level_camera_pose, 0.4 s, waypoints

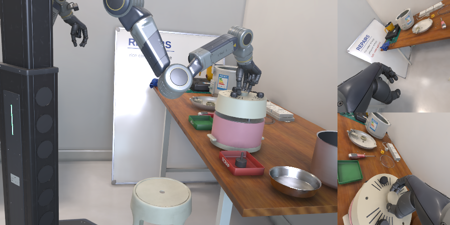R 310 237 1206, 0 100 0, 65 0 76, 32, tips 15 24 124, 24 70 125, 6 71 125, -10 43 56, -22 42 51. L -429 147 1577, 0 100 0, -60 0 -80, 23, tips 15 -28 124, 24 -66 126, 7 -66 125, -10 -40 66, -22 -39 60. Base. Camera 460, 2 28 96, 100 -9 0
R577559551500600500565500576032t500500500i500500500m500500500r500500500l500500500 L393537644500600500440500420023t500500500i500500500m500500500r500500500l500500500 B500500500

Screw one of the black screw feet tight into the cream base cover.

R577561551500600500564500577017t503527492i498487496m500487496l501499501
